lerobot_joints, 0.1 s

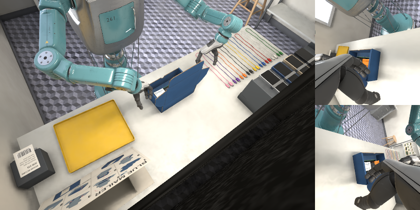R joints 83 34 -71 79 96 -75 -86, 575 -143 155, 38 -2 -92, -46 86 -21, 54, tips 15 12 124, 21 82 125, 4 82 125. L joints 65 31 -30 70 75 -104 -107, 580 260 155, 38 0 -93, 54 81 22, 54, tips 15 -12 124, 21 -81 125, 4 -82 125. Torso joints 266. Base. Camera 928 -397 890, -36 34 -87, 61 79 6
{"right_j1.pos": 82.9, "right_j2.pos": 34.0, "right_j3.pos": -71.4, "right_j4.pos": 78.9, "right_j5.pos": 96.4, "right_j6.pos": -74.8, "right_j7.pos": -86.2, "right_grip.pos": 57, "right_thumb_x.pos": 15.3, "right_thumb_y.pos": 12.4, "right_thumb_z.pos": 124.5, "right_index_x.pos": 21.2, "right_index_y.pos": 81.7, "right_index_z.pos": 125.4, "right_middle_x.pos": 3.7, "right_middle_y.pos": 82.1, "right_middle_z.pos": 125.1, "left_j1.pos": 65.3, "left_j2.pos": 30.8, "left_j3.pos": -30.1, "left_j4.pos": 70.3, "left_j5.pos": 75.3, "left_j6.pos": -103.7, "left_j7.pos": -107.4, "left_grip.pos": 56, "left_thumb_x.pos": 14.8, "left_thumb_y.pos": -12.3, "left_thumb_z.pos": 124.3, "left_index_x.pos": 20.7, "left_index_y.pos": -81.0, "left_index_z.pos": 125.0, "left_middle_x.pos": 3.8, "left_middle_y.pos": -81.9, "left_middle_z.pos": 125.3, "t1.pos": 266.1, "forward.pos": 0.0, "left.pos": 0.0, "turn_left.pos": 0.0}

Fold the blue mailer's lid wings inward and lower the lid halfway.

{"right_j1.pos": 86.6, "right_j2.pos": 26.9, "right_j3.pos": -73.0, "right_j4.pos": 65.9, "right_j5.pos": 96.5, "right_j6.pos": -83.8, "right_j7.pos": -104.8, "right_grip.pos": 57, "right_thumb_x.pos": 15.4, "right_thumb_y.pos": 12.1, "right_thumb_z.pos": 124.5, "right_index_x.pos": 21.2, "right_index_y.pos": 82.0, "right_index_z.pos": 125.4, "right_middle_x.pos": 3.7, "right_middle_y.pos": 81.3, "right_middle_z.pos": 125.1, "left_j1.pos": 73.3, "left_j2.pos": 26.9, "left_j3.pos": -36.5, "left_j4.pos": 58.0, "left_j5.pos": 71.6, "left_j6.pos": -106.1, "left_j7.pos": -124.0, "left_grip.pos": 56, "left_thumb_x.pos": 14.8, "left_thumb_y.pos": -12.2, "left_thumb_z.pos": 124.3, "left_index_x.pos": 20.6, "left_index_y.pos": -81.2, "left_index_z.pos": 125.0, "left_middle_x.pos": 3.8, "left_middle_y.pos": -82.0, "left_middle_z.pos": 125.3, "t1.pos": 266.1, "forward.pos": 0.1, "left.pos": 0.1, "turn_left.pos": 0.0}
